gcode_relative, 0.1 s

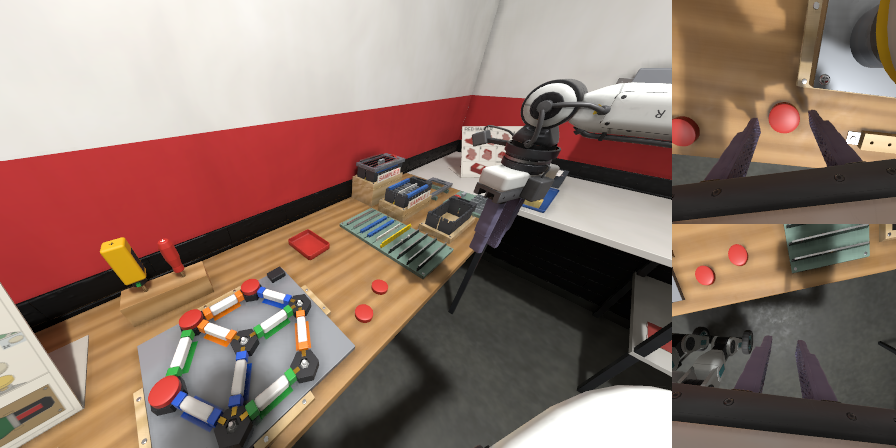R 343 -480 242, 0 0 -100, -7 -100 0, 35. L 197 640 39, 1 0 -100, 51 -86 0, 71. Base. Head -26 34. Camera 150 -38 540, 74 -36 -56, -43 -90 0

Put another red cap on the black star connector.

T2 G91 G1 X-0.6 Y-0.7 Z-9.2
